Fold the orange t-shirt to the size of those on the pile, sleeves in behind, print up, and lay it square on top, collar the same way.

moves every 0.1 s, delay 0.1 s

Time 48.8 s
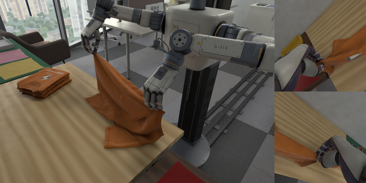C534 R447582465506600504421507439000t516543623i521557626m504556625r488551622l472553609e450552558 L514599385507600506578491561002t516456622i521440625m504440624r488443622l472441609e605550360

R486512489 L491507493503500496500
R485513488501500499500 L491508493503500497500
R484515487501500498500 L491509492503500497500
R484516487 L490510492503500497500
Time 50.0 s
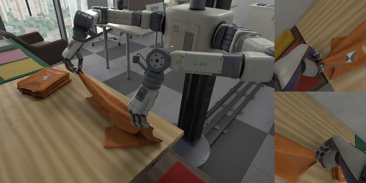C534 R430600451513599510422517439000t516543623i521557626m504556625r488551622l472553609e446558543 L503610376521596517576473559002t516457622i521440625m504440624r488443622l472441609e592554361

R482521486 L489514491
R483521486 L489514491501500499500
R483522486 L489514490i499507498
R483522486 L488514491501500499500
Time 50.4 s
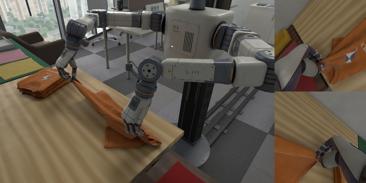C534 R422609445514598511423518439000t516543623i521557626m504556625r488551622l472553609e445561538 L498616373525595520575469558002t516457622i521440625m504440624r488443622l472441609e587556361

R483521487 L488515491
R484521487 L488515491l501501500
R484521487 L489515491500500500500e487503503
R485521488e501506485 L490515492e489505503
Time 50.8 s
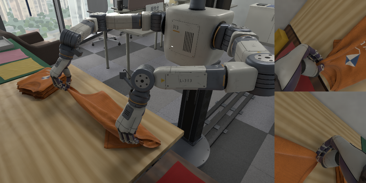C534 R415617440514598511423518439000t516543623i521557626m504556625r488551622l472553609e444565531 L494622369526594521574467558002t516457622i521440625m504440624r488443622l472441609e582559362

R486520489 L490514492500500499500e488505503
R486518489499500501500 L490514492
R487519490 L490513492
R488519491499500502500 L491513492500500500500
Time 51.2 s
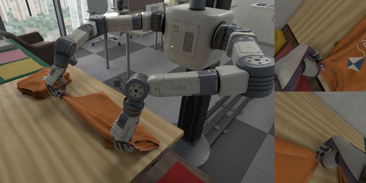C534 R409625435514598511423518439000t516543623i521557626m504556625r488551622l472553609e444567525 L490628366527594521574466558002t516457622i521440625m504440624r488443622l473442609e577561363

R489517491 L491512493
R490517491 L492512494
R490516492499501501500 L492512494
R491514493 L493511494
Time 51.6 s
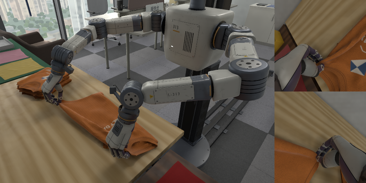C534 R405631432513599510422516439000t516543623i521557626m504556625r488551622l472553609e445571520 L487632364527594521574466558002t516457622i521440625m504440624r488443622l473442609e574564365

R491513494499500501500 L493510494
R492512494 L494509495
R494511494 L494508496
R496507497
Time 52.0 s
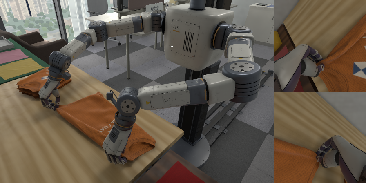C534 R401637429512599509422515439000t516543623i521557626m504556625r488551622l472553609e446574516 L483637361527594521574466558002t516457622i521440625m504440624r488443622l473442609e571567366

R499503499500500501500 L499502499
hold
hold
hold
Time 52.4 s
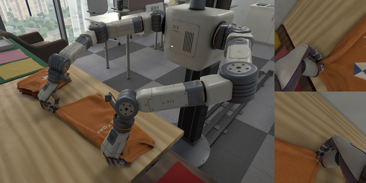C534 R400639428511599509422514439000t516543623i521557626m504556625r488551622l472553609e446575515 L483638361527594521574466558002t516457622i521440625m504440624r488443622l473442609e570568366

hold
R500501500i499490497l500501500
R500501500t500503498i499495498m500500499r500504500l500504500
Rt499494501i500501499m500503500r500509500l499508500
Rt499489502i500505500m500506501r500511500l500509500
R500498500t499486502i500508500m500508501r500509500l500507500
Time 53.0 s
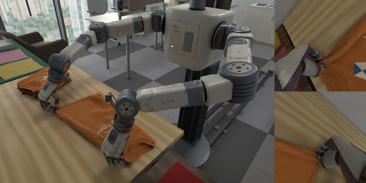C534 R400639428511599509422514439000t516542623i521557625m504557625r488555622l472557609e446575515 L483638361527594521574466558002t516457622i521440625m504440624r488443622l473442609e570568366

R500496500m500506500r500506500l501507500
R500494500499500500500t500493500i500505500m500505500r500505500l501507500
R501493500499500501500t500496500i500504500m500504500r500505500l500506500
R503492501498500502500t500495500i500505500m500505500r500506500l500506500
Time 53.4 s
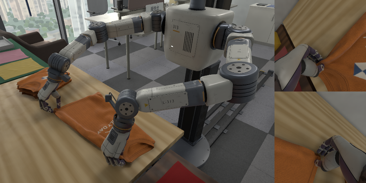C534 R400638428511599508422514439022t515528624i521565625m504565625r488565622l472567609e446574515 L483638361527594521574466558002t516457622i521440625m504440624r488443622l473442609e570568366

R504491501498500502500t500495500i500505500m500505500r500505500l500505500
R505491502498500502500t500494500i500506500m500506500r500506500l500506500
R505492503498500502500t500495500i500505500l500505500
R507494504498500502500t500494500i500505500m500505500r500505500l500505500
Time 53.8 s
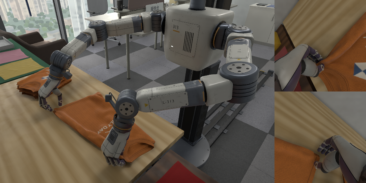C534 R401635429508599506422510439033t515523624i521571625m504571625r488572622l472574609e446573518 L483638361527594521574466558002t516457622i521440625m504440624r488443622l473442609e570568366

R509496505498500503500t500495500i500505500m500504500r500505500l500505500
R511496506498500503500t500495500i500505500m500505500r500505500l500505500
R512497507498500502500t500495500i500505500m500505500r500505500l500505500
R513497508498500502500t500495500i500505500m500505500r500505500l500505500
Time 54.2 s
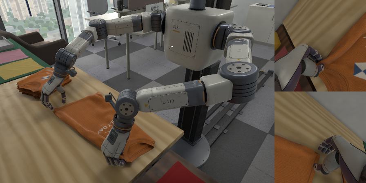C534 R405633430504600503421505439046t515517624i521577625m504577625r488578622l472580609e445572523 L483638361527594521574466558002t516457622i521440625m504440624r488443622l473442609e570568366

R514499508498500502500t500495500i500504500m500504500r500504500l500504500
R515499507498500502500t500495500i500504500m500505500r500505500l500503500
R514500507499500502500t500495500i500504500m500505500r500505500l500504500
R513501507499500502500t500495500i500505500m500505500r500505500l500504499
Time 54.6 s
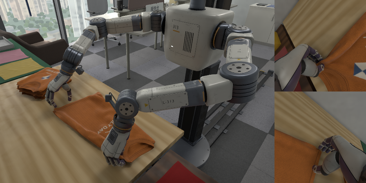C534 R409632433502600501421502439056t515511624i521582625m504582625r488583622l472585609e445572529 L483638361527594521574466558002t516457622i521440625m504440624r488443622l473442609e570568366

R512502507t500495500i500505500m500505500r500504500l500504499
R511503506t500495500i500505500m500504500r500504500l501503499
R510503505499500500500t500495500i500505500m500505500r500505500l500506498
R509504505
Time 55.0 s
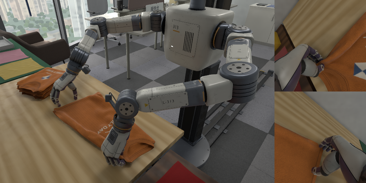C534 R415633436499600499421499439069t515505624i521589625m504589625r488589622l473589609e445572533 L483638361527594521574466558002t516457622i521440625m504440624r488443622l473442609e570568366

R508504504
R505503502500500501500
hold
R500500500
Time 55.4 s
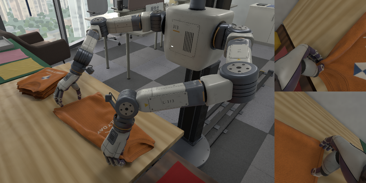C534 R418634437499600498421498439076t515502624i521592625m504592625r488593622l472594608e445573535 L483638361527594521574466558002t516457622i521440625m504440624r488443622l473442609e570568366

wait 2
R499503499
R498507499
R497511498
R496511498
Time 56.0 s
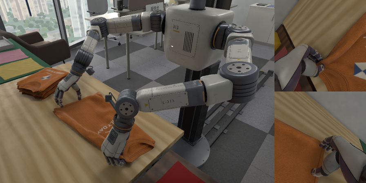C534 R417635437498600499421498439076t515502624i521592625m504592625r488593622l472594607e445573535 L483638361527594521574466558002t516457622i521440625m504440624r488443622l473442609e570568366

R497511497
R498510498
R499508499
R499507500
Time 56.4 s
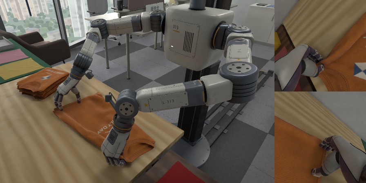C534 R416639436498600499421498439076t515502624i521592625m504592625r488593622l472594607e445575533 L483638361527594521574466558002t516457622i521440625m504440624r488443622l473442609e570568366

R500505500
R500504500
R500502500
R500502500
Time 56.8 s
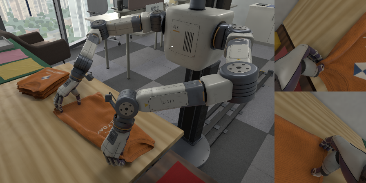C534 R416641436498600499421498439076t514501624i521592625m504592625r488593622l472594607e445576533 L483638361527594521574466558002t516457622i521440625m504440624r488443622l473442609e570568366

Rt501500500
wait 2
R501502501t501504500i500498500m500499500r500494500l500495502
Rt501511501i500494501m500497500
R502502502t501518500i499491500m500495499
R502502502t501519499i499491500m500494499r500497500l500497500
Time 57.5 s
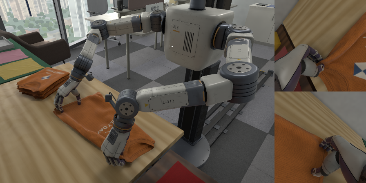C534 R416642436498600499421498439073t515503624i521590626m504592625r488588622l472590609e445576533 L483638361527594521574466558002t516457622i521440625m504440624r488443622l473442609e570568366

R501502502t501516499i500492500m500495500r500497500l500496500
R501502502t501514498i500491499m500492500r500492500l500492500
R501502502t500507499i500492499m500492500r500490500l500491500
R502502502t500503500l500495500
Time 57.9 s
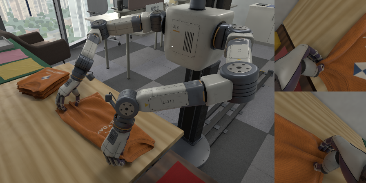C534 R417641437498600499421498439045t516522624i521579626m504584625r488584622l472584609e445576534 L483638361527594521574466558002t516457622i521440625m504440624r488443622l473442609e570568366

R502501502t500497500i501500500m500498500r500497500l500498500
R502501502t499492501i500503500r500502500l500502500
R502501502t499489501i500505501m500501501r500504500l500503500
R502501501t499492501i500502500m500499500r500501500l500501500
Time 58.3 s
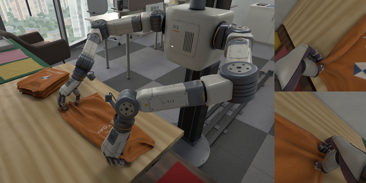C534 R418642437498600499421498439039t516524623i521576625m504579625r488577622l472579609e445576535 L483638361527594521574466558002t516457622i521440625m504440624r488443622l473442609e570568366

R502502501t500493501m500499500
R502502502t500499501i500497500m500496500r500497500l500497500
R502502502t500506500m500499500r500495500l500495500
R502502502t501513498i500494500m500498500
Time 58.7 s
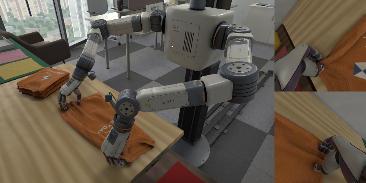C534 R419641438498600499421498439045t515518624i521578625m504578625r488578622l472580609e445576535 L483638361527594521574466558002t516457622i521440625m504440624r488443622l473442609e570568366

R502502502t501518496i500491499m500496499r500496500l500496500
R502502502t501516496i500491498m500495499r500496500l500497500
Rt501511498i500493499m500495500r500496500l500496500
R502500502t501506499i500494499m500495500r500495500l500495500
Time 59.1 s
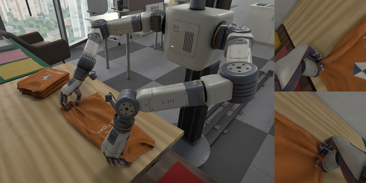C534 R419642438498600499421498439026t516532622i521571625m504574625r488573622l472575609e446576536 L483638361527594521574466558002t516457622i521440625m504440624r488443622l473442609e570568366

R502500502t500505500
R502501502t500505499i500495499m500496499r500496500l500496500
R501501501t500505499i500495500m500496500r500496500l500496500
R502500501l500496500
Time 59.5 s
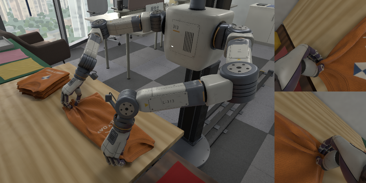C534 R420642439498600499421498439011t516540621i521564624m504568624r488567622l472569609e446576537 L483638361527594521574466558002t516457622i521440625m504440624r488443622l473442609e570568366

R502500502t500504499i500496499m500497500r500497500
R502501502t500505499i500495499m500496500r500497500l500497500
R502501502r500497500
R502500501499500500500i499495499l500497500
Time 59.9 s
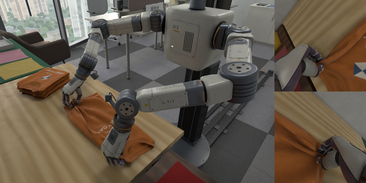C534 R421642440498600499421498439006t517542621i521562624m504565624r488563622l472565609e446576537 L483638361527594521574466558002t516457622i521440625m504440624r488443622l473442609e570568366

R502501502t500506498i499494499m500497499r500498500
R502501502r500498500l500498500
Rr500498500
R502501502t500507498i500493498m500498500r500498500l500498500
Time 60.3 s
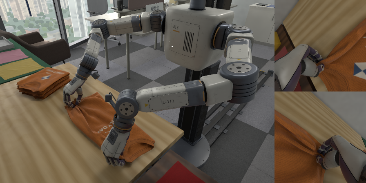C534 R422642440498600497421497439004t516543621i520561625m504562624r488561622l472562609e446576538 L483638361527594521574466558002t516457622i521440625m504440624r488443622l473442609e570568366

R502501502
R502501502m500497500
R502501502t500508497r500498500
Ri500492498l501499500
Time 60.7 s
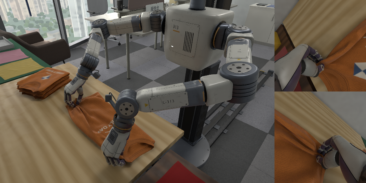C534 R422642441498600498421497439004t516543622i521561625m504562625r488559622l472560609e446576539 L483638361527594521574466558002t516457622i521440625m504440624r488443622l473442609e570568366

R501501501m501497499
hold
Rl500499500
Rt500509497m500497499
hold
Rr500499499
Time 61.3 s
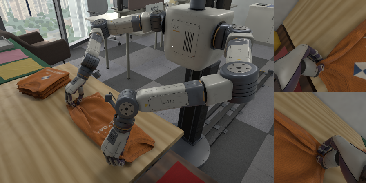C534 R423642441498600498421497439003t517543622i521561625m504561625r488558622l473559609e446576539 L483638361527594521574466558002t516457622i521440625m504440624r488443622l473442609e570568366

Ri499491498l500499500
Rm500496499
Rr500499500
R500499500t500510496i500491497r500498500 L500498500
R500496501l500499500 L500495500500500501500
R500492501501500500500 L500492500499500501500
R500488500i500491497m500496498 L501490500499500502500
R500486500 L502489501498500502500
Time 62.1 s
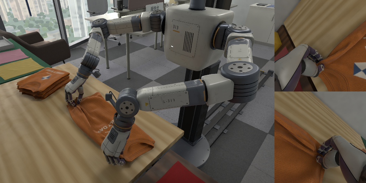C534 R423640442498600498421497439003t517542622i521560625m504560625r488556621l472557609e446576540 L483636361526594521574467558002t516457622i521440625m504440624r488443622l473442609e571567366

R500486501501500499500 L502488501498500502500
R500485502 L502487502498500502500
R500484502501500498500 L502487502499500502500
R501484502 L503486502499500502500e507490497
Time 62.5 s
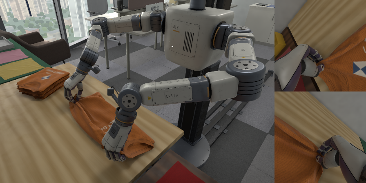C534 R423635442499600499421499439003t517542622i521560625m504560625r488556621l472557609e446573540 L483632361523596518575470559002t516457622i521440625m504440624r488443622l473442609e573565365

R502484502501500498500 L503485502499500502500
R502484503502500498500 L504484503498500502500
R503484504502500498500 L506484504
R503483504502500498500 L506483505498500502500
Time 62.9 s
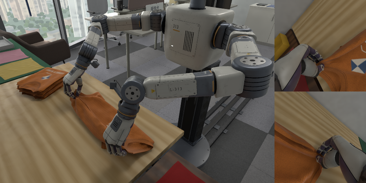C534 R424629443501600501421502439003t517542622i521560625m504560625r488556621l472557609e445570541 L484626362521596517576474559002t516457622i521440625m504440624r488443622l473442609e576561364

R505483506502500498500 L507483506
R506483506502500497500t500511496 L508483506499500502500
R506483507502500497500 L509483507499500502500
R507484507502500498500 L509484507
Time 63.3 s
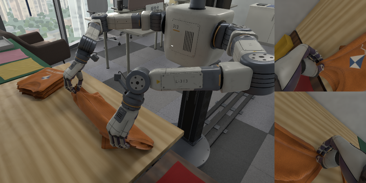C534 R426622445504600503421505439003t517542622i521560625m504560625r488555621l472557609e445567542 L487620364518597515577477560002t516457622i521440625m504440624r488443622l473442609e580558363

R507484508502500498500 L510485508499500501500
R508485508502500498500 L510484508499500501500
R509485509502500498500 L511485508499500501500e511489499
R510485509502500498500 L511486509499500501500
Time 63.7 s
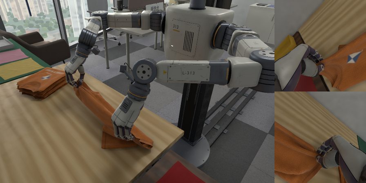C534 R428617448507600505421509439003t517542623i521560625m504560625r488555621l472557609e446564544 L490614366516598513577479560002t516457622i521440625m504440624r488443622l473442609e585556362

R511486509r500499500 L512487510
R511487510501500498500 L513487511499500501500
R512488510501500498500 L514488511
R512490510 L513490510
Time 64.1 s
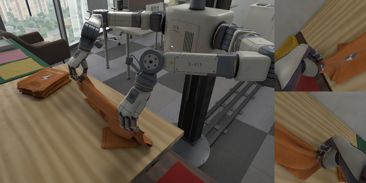C534 R433611452509599507421512439003t517542623i521560625m504560625r488555622l472557609e446563547 L495608370515598512577481560002t516457622i521440625m504440624r488443622l473442609e589552361

R512491509502500499500 L512491510
R511493510502500498500 L512492509500500500500
R512493509 L513493510
R511495509e502495509 L513494510
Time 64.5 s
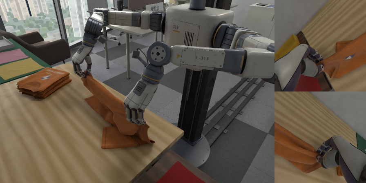C534 R437607455511599509422514440003t517542623i521560625m504560625r488555622l472557609e447561550 L500605374514598511577482561002t516457622i521440625m504440624r488443622l473442609e593551361

R511495509501500499500 L512495510
R510496509 L511495509
R510496508501499499500 L511496508
R509497507501499499500 L510497508
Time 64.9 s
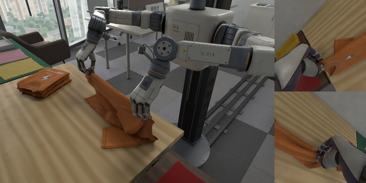C534 R442605459513599510422516440003t517542623i521560625m504560625r488555622l472557609e447560552 L505602378514598511578482561002t516457622i521440625m504440624r488443622l473442609e597550361

R509497507501500499500 L509497507
R506498505 L507498506
hold
hold
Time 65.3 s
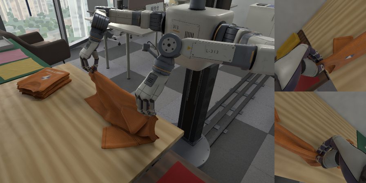C534 R446604462514599511422517440003t517542623i521560625m504560625r488555622l472557609e448559554 L509601381514598511578482561002t516457622i521440625m504440624r488443622l473442609e600550360

hold
hold
hold
hold
